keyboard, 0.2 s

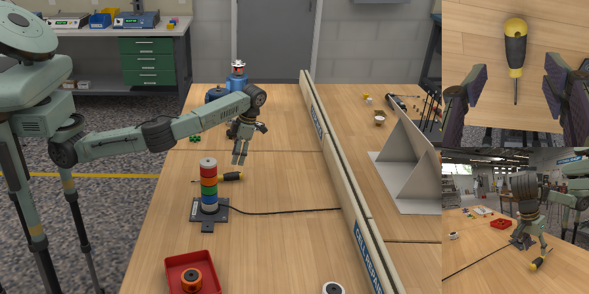R 46 742 1248, -24 97 -3, 12 0 -99, 60. Base. Camera 848, -1 49 87, 100 2 0

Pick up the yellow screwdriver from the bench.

> f2 x12
